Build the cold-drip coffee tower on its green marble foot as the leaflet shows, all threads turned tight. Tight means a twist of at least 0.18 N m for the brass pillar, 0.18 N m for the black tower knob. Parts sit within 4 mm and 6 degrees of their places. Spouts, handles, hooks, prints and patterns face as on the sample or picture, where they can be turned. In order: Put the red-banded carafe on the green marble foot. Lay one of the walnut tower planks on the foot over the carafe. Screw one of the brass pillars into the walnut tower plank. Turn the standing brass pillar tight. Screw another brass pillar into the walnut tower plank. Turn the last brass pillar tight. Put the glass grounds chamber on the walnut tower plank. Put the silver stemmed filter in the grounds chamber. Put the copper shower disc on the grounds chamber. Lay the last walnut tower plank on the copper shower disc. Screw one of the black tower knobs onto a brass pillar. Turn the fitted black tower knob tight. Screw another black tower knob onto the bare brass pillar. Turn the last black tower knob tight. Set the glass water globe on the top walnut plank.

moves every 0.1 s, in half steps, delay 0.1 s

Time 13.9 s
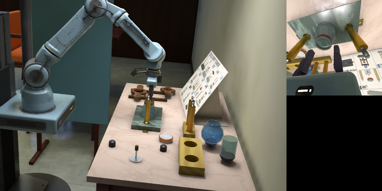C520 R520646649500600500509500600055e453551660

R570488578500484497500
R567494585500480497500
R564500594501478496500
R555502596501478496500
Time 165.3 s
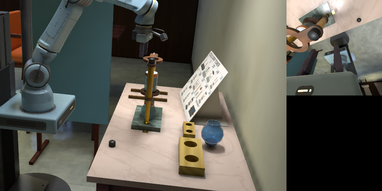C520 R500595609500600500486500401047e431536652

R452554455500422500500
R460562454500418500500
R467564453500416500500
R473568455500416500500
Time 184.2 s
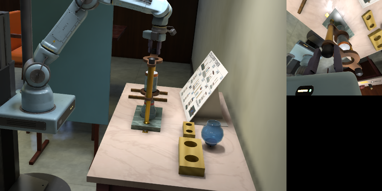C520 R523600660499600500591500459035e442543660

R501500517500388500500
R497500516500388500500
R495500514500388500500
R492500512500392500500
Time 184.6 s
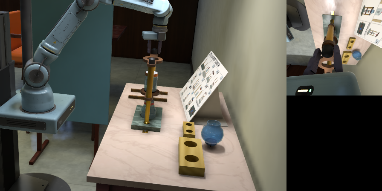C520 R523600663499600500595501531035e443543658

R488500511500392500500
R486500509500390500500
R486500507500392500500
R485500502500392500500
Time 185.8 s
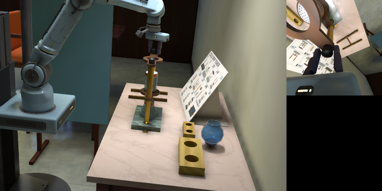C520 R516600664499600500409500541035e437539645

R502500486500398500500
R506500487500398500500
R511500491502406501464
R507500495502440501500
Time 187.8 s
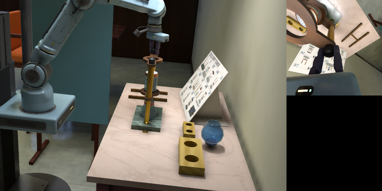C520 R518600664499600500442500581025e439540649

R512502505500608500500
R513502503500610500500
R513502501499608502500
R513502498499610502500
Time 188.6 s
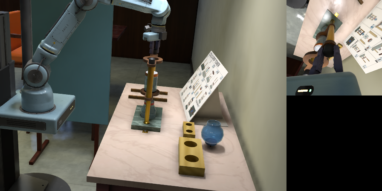C520 R522600664499600500584501555025e442542657

R505502488499608502500
R502502489499608502500
R499502489500606500500
R496502489500606500500
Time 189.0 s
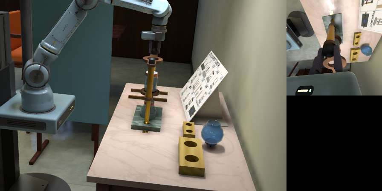C520 R523600661499600500599501487025e442543660

R495502490499606502500
R492502491500608500500
R492502493500588500510
R495502496500548500500
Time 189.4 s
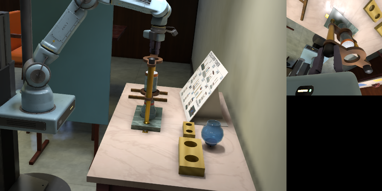C520 R521600659499600500560500420025e441543664

hold
hold
R504500501500478500500
R509500502500438500500
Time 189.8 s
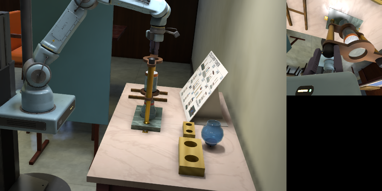C520 R521600659499600500542500409035e440542665

R513500503500406500500
R512498508500392500500
R508498512500392500500
R504500517500390500500
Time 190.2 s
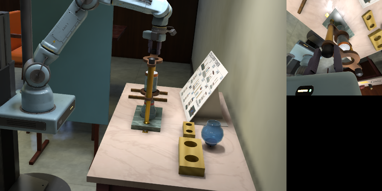C520 R523600660499600499586500450035e442543661

R501500517500388500500
R497500516500388500500
R494500513502388501500
R491500513500388500500
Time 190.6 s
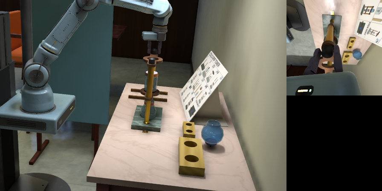C520 R524600663500600499596501529035e442543658

R489500512500388500500
R486498509500392500500
R486500504500392500500
R485500502500394500500e493492475
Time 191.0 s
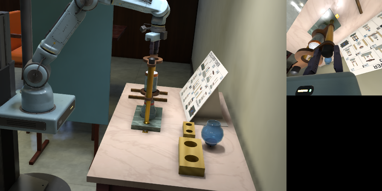C520 R521600666499600500542501591035e441542655

R484500500500392500500
R486500495500394500500
R486500495500396500500
R488500492500398500500
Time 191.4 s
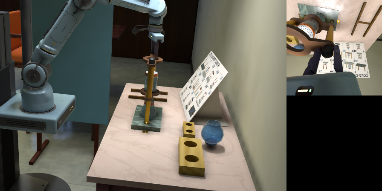C520 R518600666499600499464500593035e439540650

R491500489500396500500
R493500486500396500500
R493500486502396501500
R498498485502396501500
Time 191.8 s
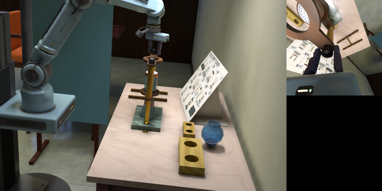C520 R516600664499600499409500542035e437539645

R502500486500398500500
R506502487501398498500
R508502491501404498465
R507500495500440500500
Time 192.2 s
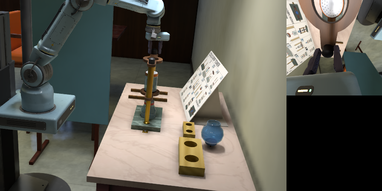C520 R516600661499600499406499466035e438540641

hold
R500500500
hold
hold
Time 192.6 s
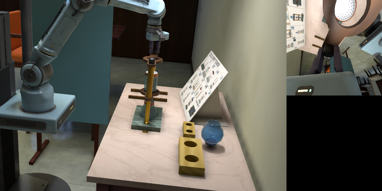C520 R517600660499600499418499442025e439540639

hold
hold
R497500503500542500500
R495500509500584500500
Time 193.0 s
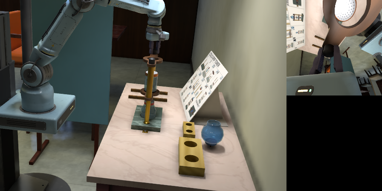C520 R517600660499600499412499452025e439540640

R496500510500602500500
R498500511500604500500
R501500511500604500500
R502500513500604500500
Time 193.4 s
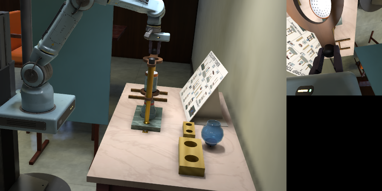C520 R517600663499600500404499526025e438540645

R504500511500604500500
R506500511500604500500
R509500508500602500500
R510500506500604500500
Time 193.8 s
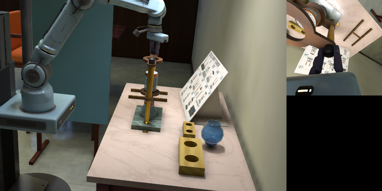C520 R518600664499600500441500581025e438540648

R512500505499608502500
R511500502499606502500
R513500501500606500500
R513500498500610500500
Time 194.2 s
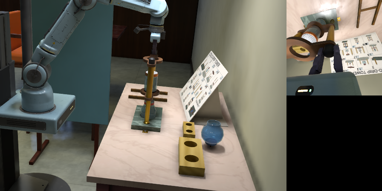C520 R520600665499600500527500596025e440541653

R511502496499608502500
R511502494499606502500
R508502491499608502500
R506502490499610502500
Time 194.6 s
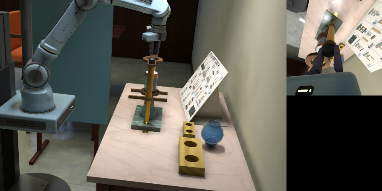C520 R522600663499600500589501546025e442542657

R504502490499606502500
R502502489499608502500
R499502489499610502500
R496502489499610502500e496500510
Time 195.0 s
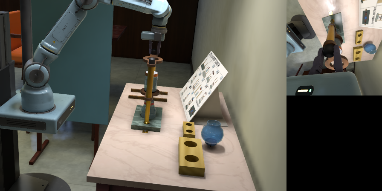C520 R523600661499600500595500468025e441543661

R495502490499608502500
R492502491500608500500
R491502492500614500500
R487500494500616500500
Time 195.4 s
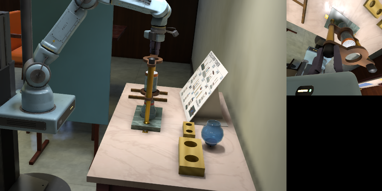C520 R521601659499600499543500410026e440542664

R489500498500596500500
R494500500500554500500
hold
R500500500
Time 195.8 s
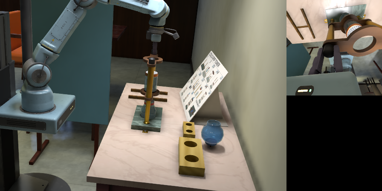C520 R520600659499600499502499400025e439542666

hold
R500500500500504500510
hold
hold
hold
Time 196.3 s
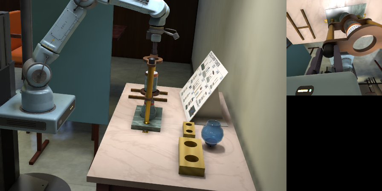C520 R520600658499600499501499400035e439542666

R500500500
R500498497
R500492494
R501480496
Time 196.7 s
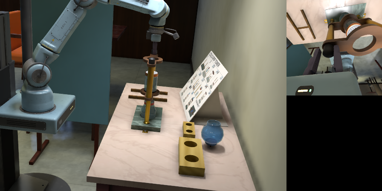C520 R520600658499600499500499400035e439542666

R501470498
R502462501
R511462499500496500500
R537476495500490497500
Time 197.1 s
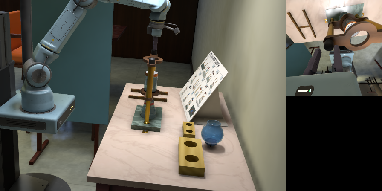C520 R520593658499600500500500400035e439542666

R560496489501478496536
R580514482499454492500
R586524474498434487500
R582530471498422485500
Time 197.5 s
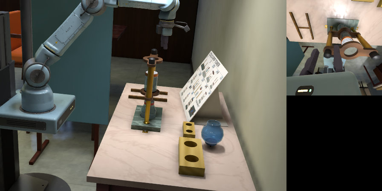C520 R534593655504600500525499403047e449548663

R572532467495416482500
R568534461490414481500
R565536459490414481500
R559538454487414481500
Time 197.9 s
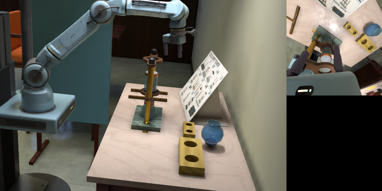C520 R551601646517598502581487443071e461558653

R553536448483418480500
R549538447480416480500
R546540445477418480500
R540540442476418479500
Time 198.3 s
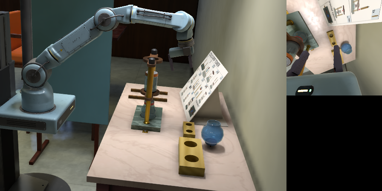C520 R561609636528596503596472495071e465562646

R536540438473420479500
R531542434470420479500
R525542435467422479500
R522540432465422480500
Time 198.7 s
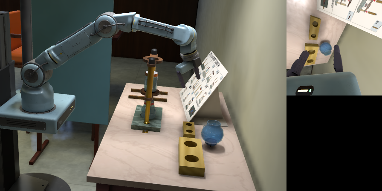C520 R568618622540591504575464556071e467566635

R518540431463424478500
R515542431460426479500
R509542429459428477500
R508546424460434479500
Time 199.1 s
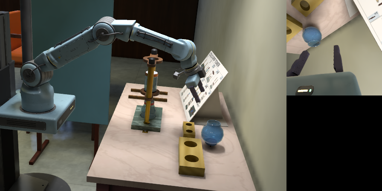C520 R572627608551586506526478594071e467570622

R506548423465446482500
R505550433475464489500
R508546451487480494500
R511534475
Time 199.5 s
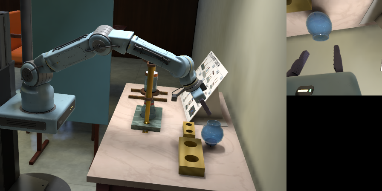C520 R573637593558581507490499599071e465577608

R512526492
R510514501
R507510501
R504506501
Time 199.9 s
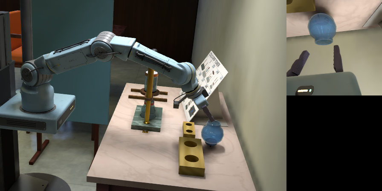C520 R575642591558581507488500599071e468582606

hold
R502500501
hold
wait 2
R507508501
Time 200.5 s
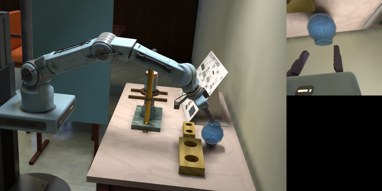C520 R576642591558581507488500599071e468583606

R514518502
R523530501
R524532500
R521528497
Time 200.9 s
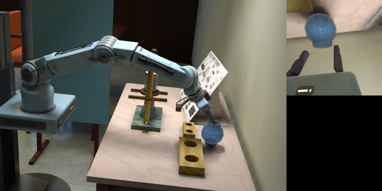C520 R579646591558581507488500599071e471588607

R514518496
R505508497
R501504498
hold
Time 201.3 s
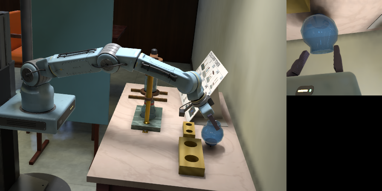C520 R582650591558581507488500599071e474594607

R500500500499500502490
R501500498
hold
hold
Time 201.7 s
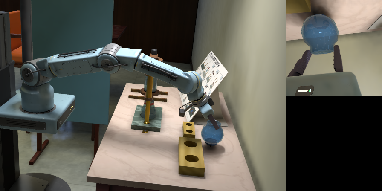C520 R582650591558581506488501599061e475595608

hold
R500500500500500500484
hold
hold
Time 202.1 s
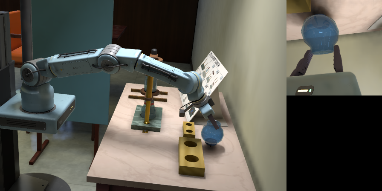C520 R582650590558581506488501599055e475595608

hold
hold
hold
hold
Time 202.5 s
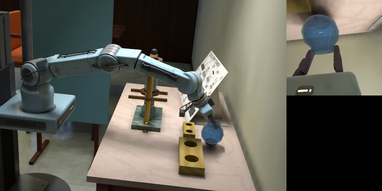C520 R582650590558581506488501599054e475595608

hold
R500486500
R500472503
R495452512
R489438525
R481420540498498499500
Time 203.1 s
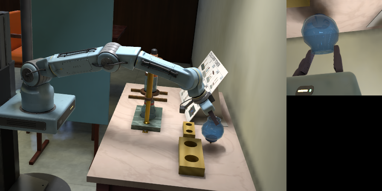C520 R582645591558582506488500599054e474592609

R474410551e466420515
R467404556500498500500e459416520
R464406556
R461408559500498500500
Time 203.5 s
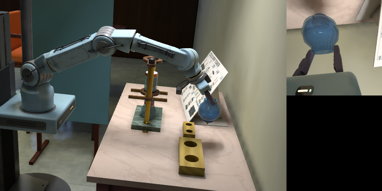C520 R577627601558581507487501599054e467576612

R457410558
R454412555500498500500
R451414556
R447416557500498500500
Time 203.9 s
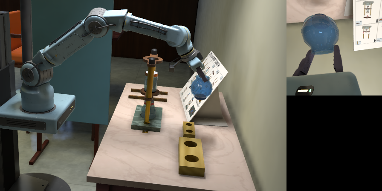C520 R568608614558581507487501599054e457560620

R444418558
R440422556500496500500
R434424557
R430428553
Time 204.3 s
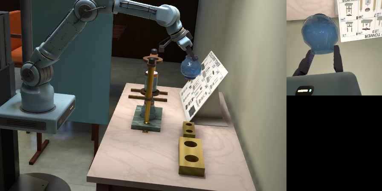C520 R554588628558581508485501599054e441543629

R427430553500498500500
R421436551
R415442548500498500500
R409452546
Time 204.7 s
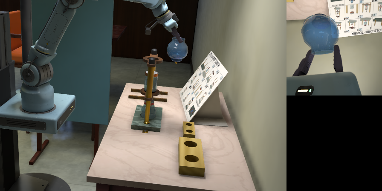C520 R540575638558581509484501599054e429536634

R409464540500498500500
R424482529
R443500517
R469514508
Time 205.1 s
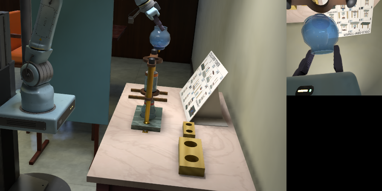C520 R521567646558581509483500599054e410529642

R489520504
R500520500
R500514500
R500508500
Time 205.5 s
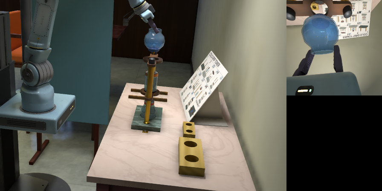C520 R517571648558581510483500599054e406528644

R501506498
hold
hold
R500500500
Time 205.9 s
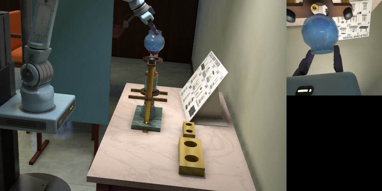C520 R518573648558581510483500599054e406528643

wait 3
R500506500498500499500
R499512502
R499514502500500497500
R500514500
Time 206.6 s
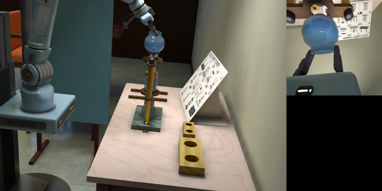C520 R517575648558581509483501599054e406528644

R500516500
R500518500
R500520500
R498522499
